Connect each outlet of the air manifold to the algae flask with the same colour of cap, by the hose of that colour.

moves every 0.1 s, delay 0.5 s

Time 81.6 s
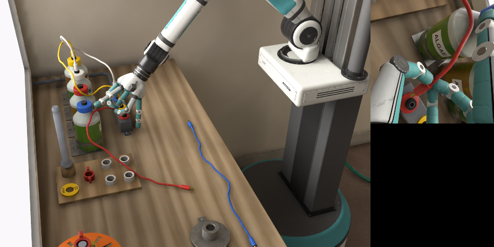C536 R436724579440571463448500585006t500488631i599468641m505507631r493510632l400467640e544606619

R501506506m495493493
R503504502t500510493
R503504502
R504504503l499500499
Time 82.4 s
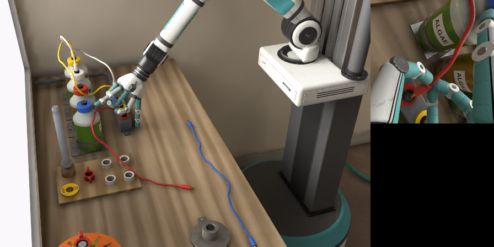C536 R436727585440571463448500585006t500488631i599468641m505507631r493510632l402468641e542608621

R506499507500500501500
R507499508499500501500
R508499509499500501500
R508500508
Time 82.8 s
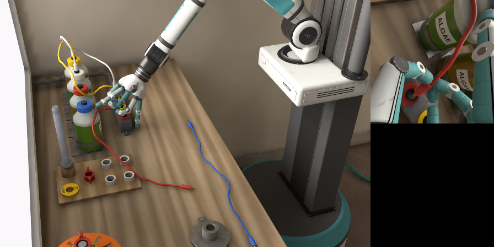C536 R436728585439570463448500585006t500488632i599468641m506506632r494510632l405469643e542608621

R508501507500500501500
R507503506
R506504506500500500500
R505504505500500500500
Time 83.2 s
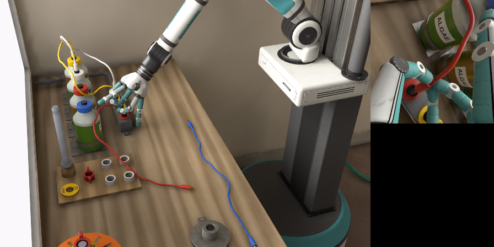C536 R438726587438568462448500585006t500488632i599468641m505506631r494510632l405469643e543606623

R503503504
hold
hold
R503503504499500498500t500513490m495493494r506490491l495498497
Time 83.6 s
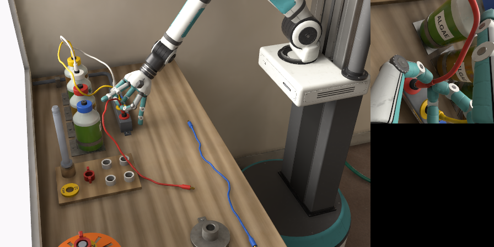C536 R440725588436567461448500585006t500487633i599468641m505506630r494510632l405469643e544605623

R503504505498500497500t500517485m492489490r509486487
R502507505498500498500
R502511504t500517484r509485486
R502515503
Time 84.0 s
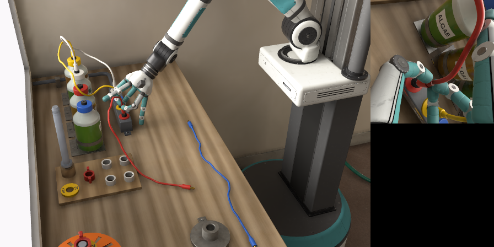C536 R441726589436566461448500585006t500487633i599468641m504506630r494511632l405469643e545605624

R502517503
R503516503t500517485r508486487l499500499
R503518503
hold
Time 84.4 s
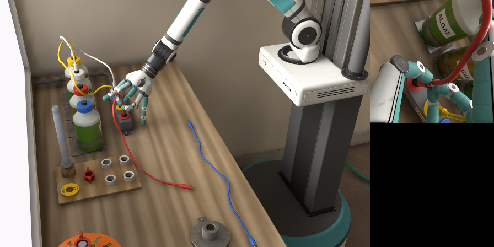C536 R441726589437566459448504585005t500487633i599468641m504506629r494510632l402468641e544605624

hold
R502507502t500516487r507487488
R501498501t500515488m492491492r507488489
R501497501t500515489m493491493r506488490
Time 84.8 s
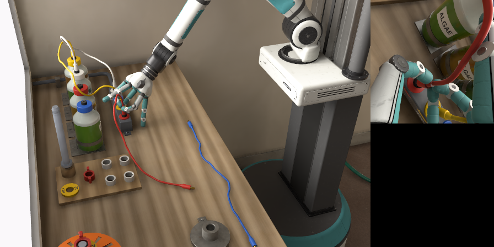C536 R441728589437566458448504585005t500487632i599468641m505505629r495510632l402468641e542607624

Rt500514489m493492493r507489490
R501498501r507489490
Rt500513489m494492493
Rm494493494r506490491
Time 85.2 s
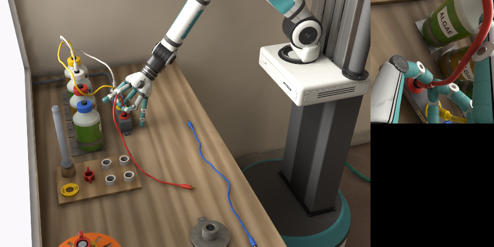C536 R441728589438567459448504585004t500488631i599468641m505505629r495510632l405469643e543606624

R501499501t500508493i504499497m497497497r504493494l493498495
Rt500500498i507498495m503505501r498501498l486496490
Rt500493500i512496490m507510503r495506500l487496491
Rt500493500m508511503r495506500l484495487
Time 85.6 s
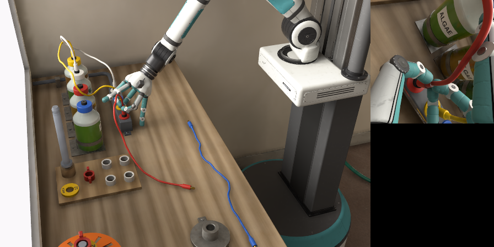C536 R441727589438567459448504585004t500488632i599468641m504505629r494510632l405469643e543606624

R501498501t500492501l491497492
R502497502t500497501i507498494m502504501l498499498
R505498503l498499498
R507498504t500501500i506498494
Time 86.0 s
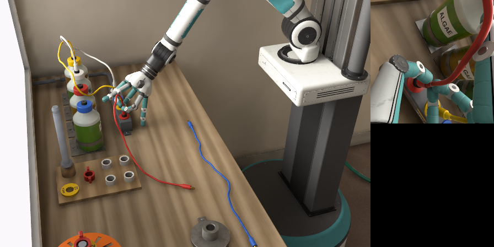C536 R441727589438567459448504585010t500486631i603467638m507509630r492512632l396467637e543606624

R512496508502500498500i503499497
R518495512503500495500
R520493512504500493500i503499497
R521493512505500492500i503499497
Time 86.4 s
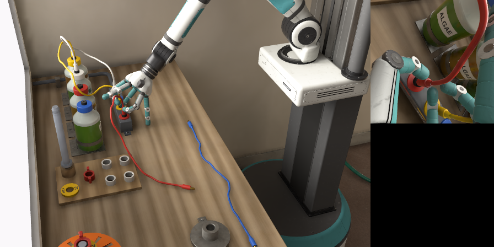C536 R441727590438567459448504585025t500479632i609465633m512516632r489516632l389464631e544606624

R520492513505500491500
R519493512505500491500i502499498
R517492511505500492500
R517492511505500492500
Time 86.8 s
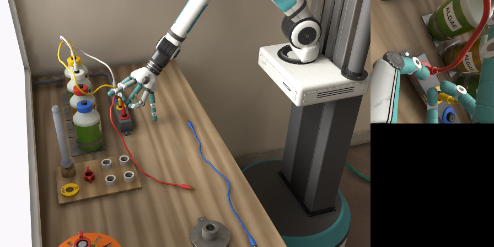C536 R448726593441571461448504585024t500480632i611464631m512516632r489516632l387463629e547602626

R515493510504500493500i500500499
R509496506
hold
Ri503499497
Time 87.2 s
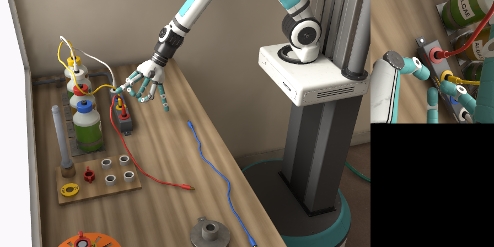C536 R456723598451581467448503586024t500480632i612464630m512516632r489516632l387463629e554597627

Ri504499496
R503497501501499500500i504499496
R509491502502495501500i504499496
R515485500503490501500
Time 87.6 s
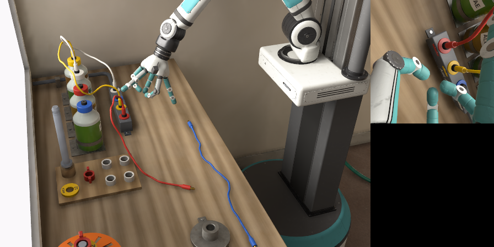C536 R461720601457585471449503586024t500480632i610464632m512516632r489516632l387463629e559594628

R519484492504485501500
R519486484505483501500
R516490479505482502500
R514493477504482501500
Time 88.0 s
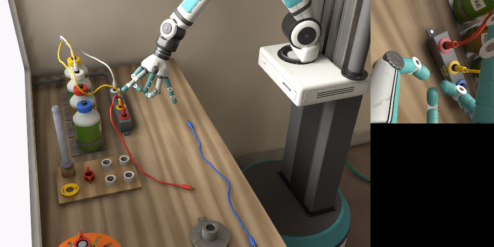C536 R462720602458586471447502585024t500480632i610464632m512516632r489516632l387463629e560594628

R513495476504482500500
R512496476504482501500
R511497476504482501500
R510498475504482501500
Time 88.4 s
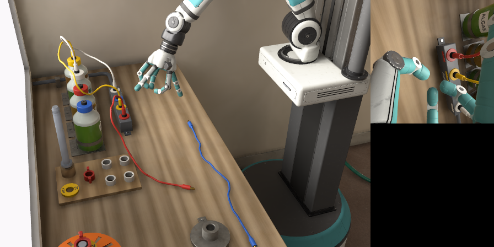C536 R470714597463587468429496571024t500480632i611464631m512516632r489516632l387463629e567590628

R509499475504482501500
R509499475504482501500
R508499476504482501500
R508500475505482501500
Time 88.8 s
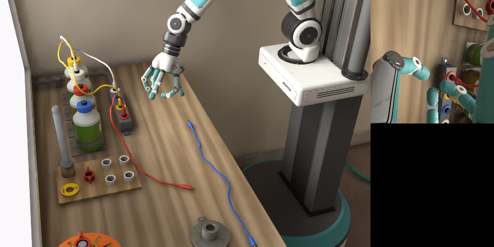C536 R475712586471589464413490548024t500480632i611464631m512516632r489516632l387463629e569590625

R508501475505482501500
R508501475504482501500
R507502476504482501500
R507502476504482501500
